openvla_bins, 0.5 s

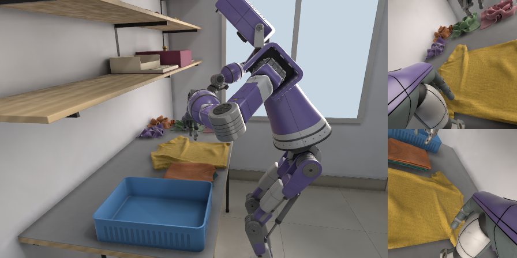R 76 -87 1500, 4 95 31, -79 22 -58, 25, tips 15 19 124, 15 74 125, 6 44 75, -10 40 66. L -4 30 1155, 4 95 32, 39 28 -88, 24, tips 15 -19 124, 15 -74 125, 6 -43 74, -10 -40 66. Base. Camera 569, -3 -95 -32

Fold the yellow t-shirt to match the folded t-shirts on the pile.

113 130 139 128 116 124 59 128 131 128 129 126 128 128 128 128 128 128 128 144 125 150 129 148 134 61 128 128 128 128 128 128 128 128 128 128 128 128 128 128 128
